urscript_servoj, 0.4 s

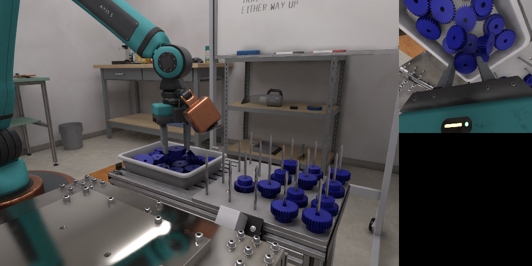R joints -3 13 115 0 51 52, 701 36 81, 0 0 -100, 76 65 0, 50. Camera 960 -615 300, -27 93 -25, 96 28 -1
servoj([-0.0558, 0.2329, 2.0098, 0.0034, 0.8972, 0.9144])
rq_move(139)

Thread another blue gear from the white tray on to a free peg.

servoj([-0.0496, 0.2041, 1.9543, -0.0014, 0.9806, 0.8578])
rq_move(157)
